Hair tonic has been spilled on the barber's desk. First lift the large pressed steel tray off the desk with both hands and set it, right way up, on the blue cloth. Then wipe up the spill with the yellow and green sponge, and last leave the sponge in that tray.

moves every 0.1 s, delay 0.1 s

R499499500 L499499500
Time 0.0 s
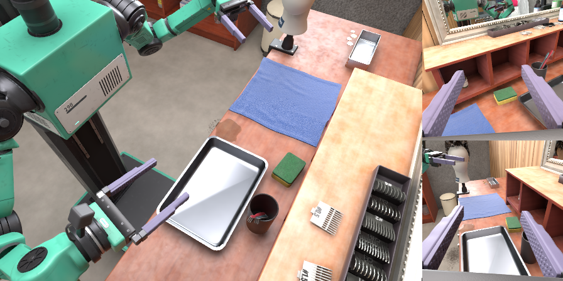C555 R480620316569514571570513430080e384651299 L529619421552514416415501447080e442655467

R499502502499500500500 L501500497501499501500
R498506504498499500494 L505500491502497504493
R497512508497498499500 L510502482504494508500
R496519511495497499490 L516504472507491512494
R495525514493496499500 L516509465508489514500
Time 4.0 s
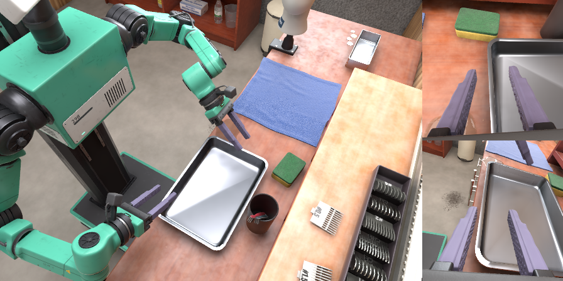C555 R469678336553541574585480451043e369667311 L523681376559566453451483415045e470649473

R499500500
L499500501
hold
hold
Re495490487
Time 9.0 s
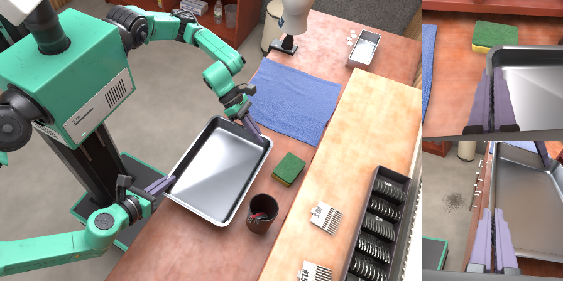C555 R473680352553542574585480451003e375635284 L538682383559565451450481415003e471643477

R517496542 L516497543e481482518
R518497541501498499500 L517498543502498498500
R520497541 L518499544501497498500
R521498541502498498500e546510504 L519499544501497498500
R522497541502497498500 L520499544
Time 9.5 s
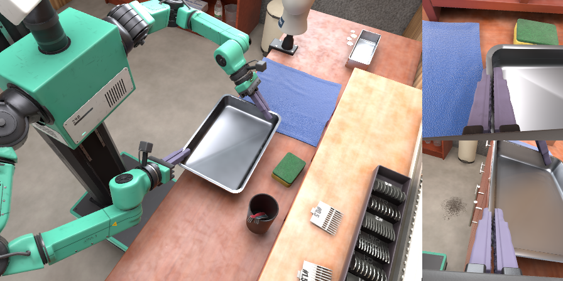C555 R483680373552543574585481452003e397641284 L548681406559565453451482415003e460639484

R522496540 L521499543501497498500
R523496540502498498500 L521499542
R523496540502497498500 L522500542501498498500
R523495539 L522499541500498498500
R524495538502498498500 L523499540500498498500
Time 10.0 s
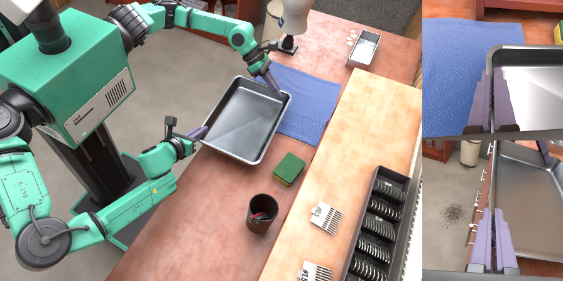C555 R496680394549543575587481454003e424637293 L560681428561565455454482413003e457642484

R524495538502498498500 L523499540501498498500
R525496537502498498500 L524499539501498498500
R526496537502498498500 L524499538501498498500
R526497536502498498500 L525499537501498498500
R527497534502498498500 L526501535
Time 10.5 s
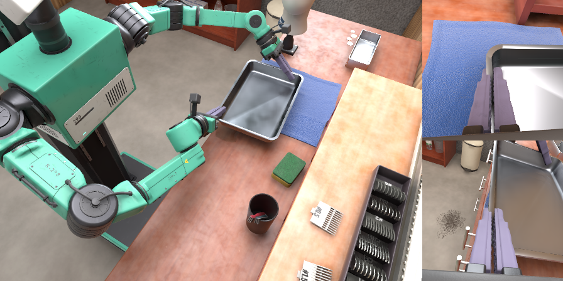C555 R510680414547544577588481457003e440639310 L574681450562565456457482412003e464642481

R526501533 L526504533501498498500
R525505531502499498500 L524507531501498498500
R519510526502499498500 L519512526
R514514520 L514516520
R507516513 L508518512
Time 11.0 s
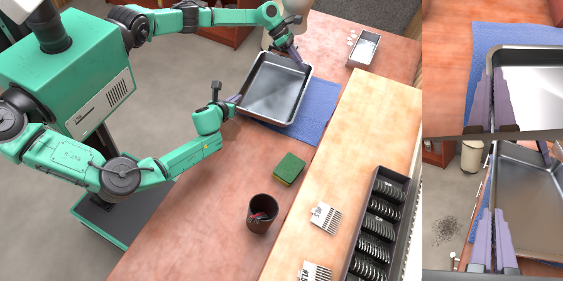C555 R523686428545543578589481459003e444649332 L586687466563565458458482411003e478641473

R502513507 L503515505
R499508503 L500511501
R499503501 L499506499
hold
hold
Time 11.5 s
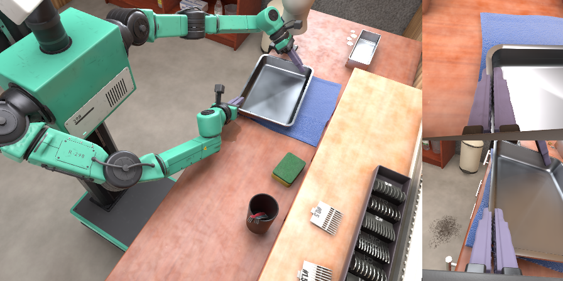C555 R524691430546543578589480459003e442653337 L587692467563565458458482411003e481643469

hold
hold
R498499501502499499529 L499501499501500499529
hold
R498499500 L499500499
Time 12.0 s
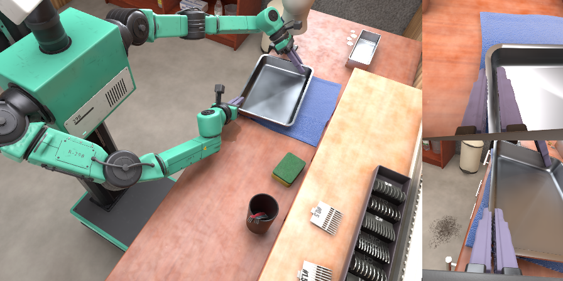C555 R524691431546542578589480459020e442653338 L587693467563565458458483411032e481643469

hold
hold
hold
hold
hold
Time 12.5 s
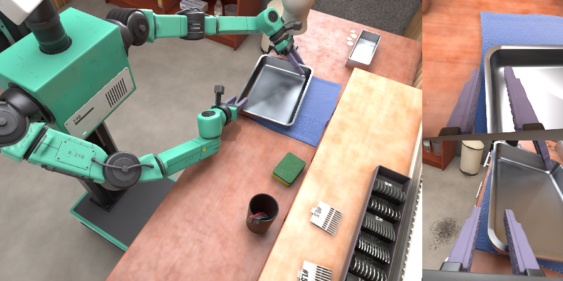C555 R524691430546541579589480459032e442654338 L587693467564565458458483411032e481643469

hold
L497498499
R498499499 L496497498
hold
hold
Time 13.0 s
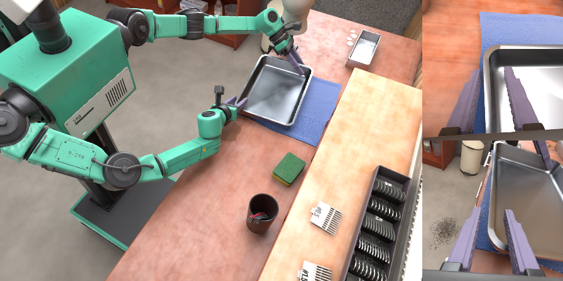C555 R524691430546541579589480459032e441654337 L587692467564565458458483411032e480643470

hold
hold
R498492499 L498493499500500500503
R497485498500500500505 L497486499500499500506
R495476494 L496479499
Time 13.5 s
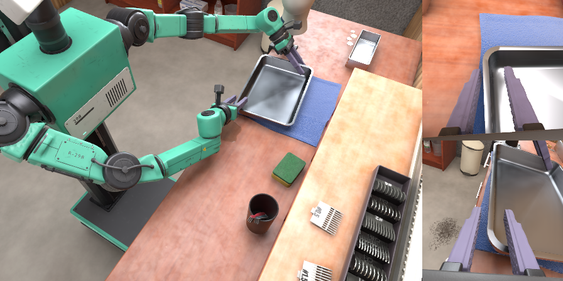C555 R524688430546541579589480459032e442652335 L587690467564565459459483410038e479642471

R492469488500500500511 L496475497
R485468478500500500500 L499479491500497501500
R480472468500501500505e498471454 L502486484500493502505
R477478459500503502500 L504490474499489504500
R475484455499504504505 L506492466499486506504
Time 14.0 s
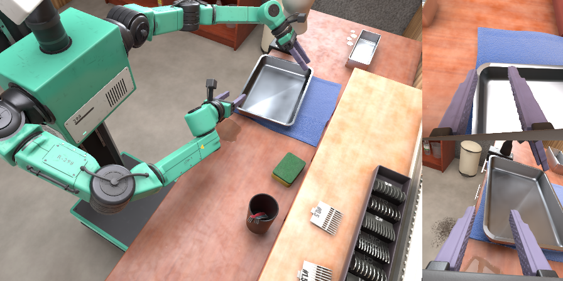C555 R516674416548542577588481456048e443638314 L588681460565567465468482407043e476637476

R473490452499506505500 L505493460499485506500
R474494451499507506505 L502494458499484506504
R474495451498508507500 L498495457499484506500
R474495451498508507506 L496495456499485506505
R474495451498508506500 L493496454499485506500
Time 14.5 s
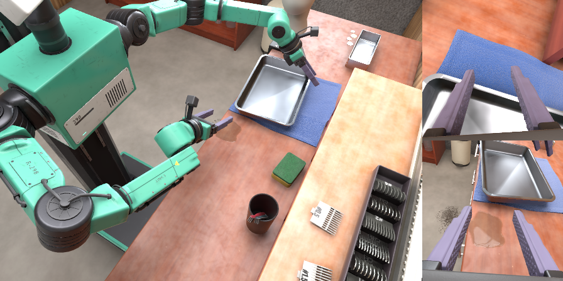C555 R503670390553549569582488445064e431618294 L589679438565574482498478402056e482632473

R474495451498509506505 L490496452500485506504
R473496450498509507500 L486496452500486506500
R473496450498509507505e450493479 L484496452500487505504
R473496451498508507500e447499483 L481497452500487505500
R474496451498508507505e444502487 L478498452499487504504
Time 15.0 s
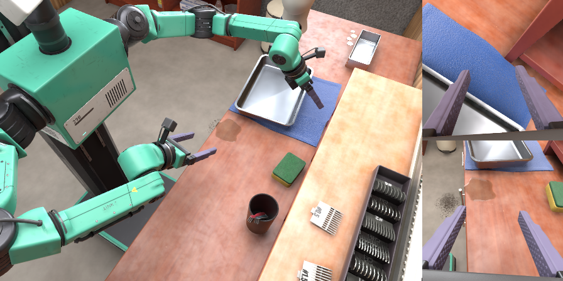C555 R490668363558557558573495432074e406611282 L583678412559581497524479405064e491637459

R475497452498508506500e445505493 L476499453499488504500
R477496456499508506500 L476500454500489504503
R481497466499506505500 L475500456500490504500
R488499478499503503500 L474501459500491504503
R494500489499501502500 L474502461499492504500e509495469
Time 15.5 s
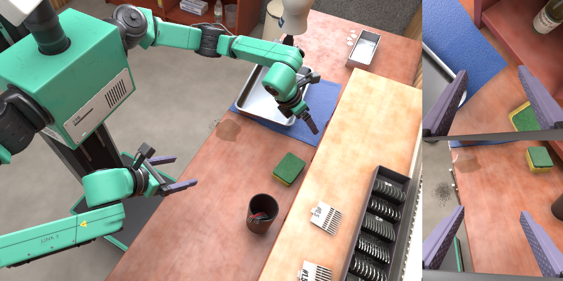C555 R480666343559563550564500423079e382614280 L570678388553585508544481412074e497641441

L474503463499492504503e509488472
L473502464500492503500e509484471
L473502464500493503500e507484469
L474501465499493503500e505484468
L476501467499493503503e502486467
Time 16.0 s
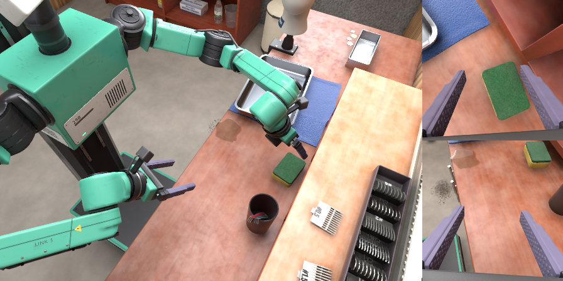C555 R480666342559564549564500423079e382614280 L556680366546588515559483421080e501634426

L481500475500495503500
L487500485500497502500
L494500493
hold
hold
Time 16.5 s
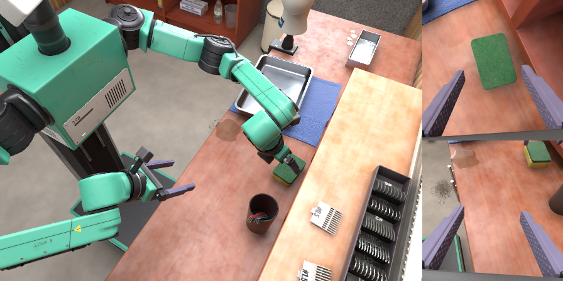C555 R480666342559564549564500423079e382614280 L551680360543589517562485423080e501632418

hold
hold
hold
L500499502
R500500502 L501500503
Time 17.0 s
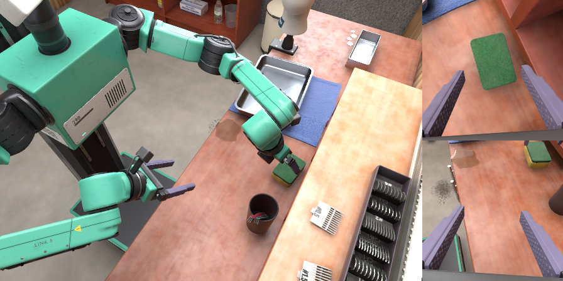C555 R480666342559564549564500423079e382614280 L551680360543589517562485423080e501632418

hold
hold
hold
L501504502
L504509504
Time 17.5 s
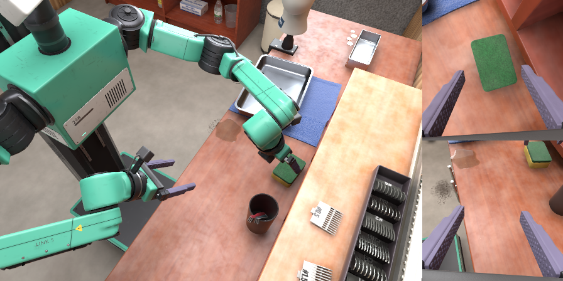C555 R480667343559564549564500423079e382614280 L552681360543589517562485423080e501632418

L507515505501500501500
L509518506
L507518503
L503516501500500500500
L501514500
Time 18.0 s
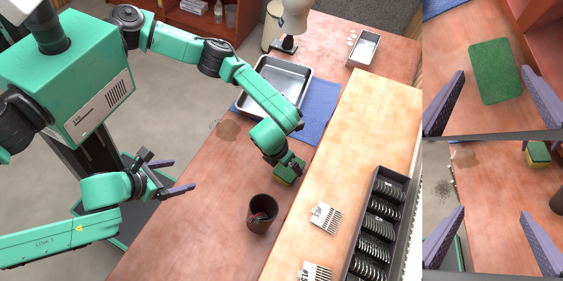C555 R480667343559564549564500423079e382614280 L556691362542589518562486423080e500635417

L500511500502500501500
L498508502504500504500
L496505504506500505500
L495503505506500505500
L496502505505500504500
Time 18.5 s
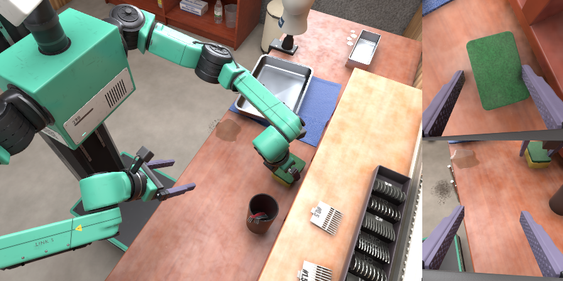C555 R480667343559564549564500423079e382614280 L555695363536590525563496422080e499634412

L497501504503500503500
L498501503502500501500
hold
L499500502500500500466
hold
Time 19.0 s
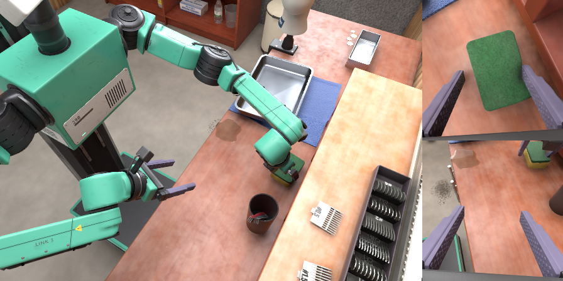C555 R480667343559564549564500423079e382614280 L554695363535590527563499422080e499634410

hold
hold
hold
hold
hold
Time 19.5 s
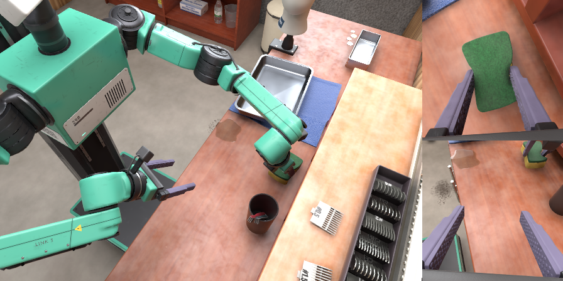C555 R480667343559564549564500423079e382614280 L554695363535590527563499422047e499634410

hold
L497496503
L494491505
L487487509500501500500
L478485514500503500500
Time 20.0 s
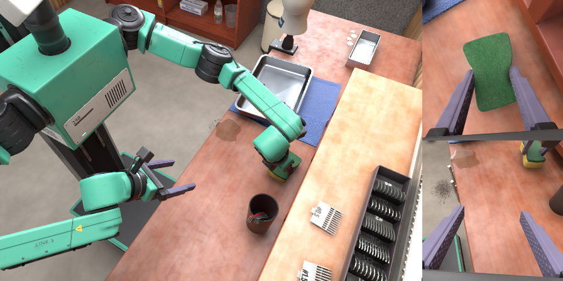C555 R480667343559564549564500423079e382614280 L552692365535590527562499422052e500634415

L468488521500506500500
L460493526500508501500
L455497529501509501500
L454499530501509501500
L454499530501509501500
